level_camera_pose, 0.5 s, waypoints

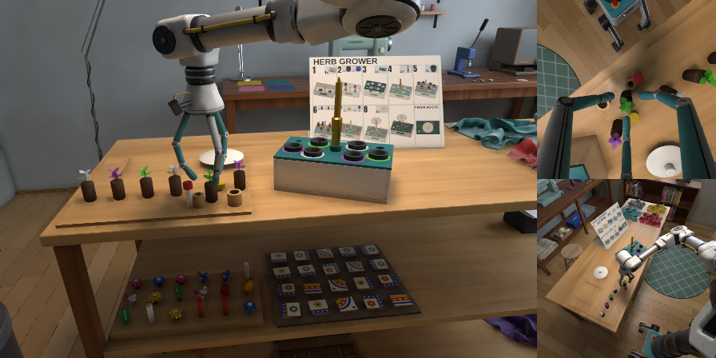R -139 333 770, 0 100 0, -51 0 86, 53, tips 0 -33 200, 29 16 199, -28 16 199. Base. Camera 408, -1 41 91, 100 2 0
R465583442500600500449500586053t500500500i500500500m500500500 B500500500

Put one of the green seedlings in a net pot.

R465588442500600500449500586053t500499500
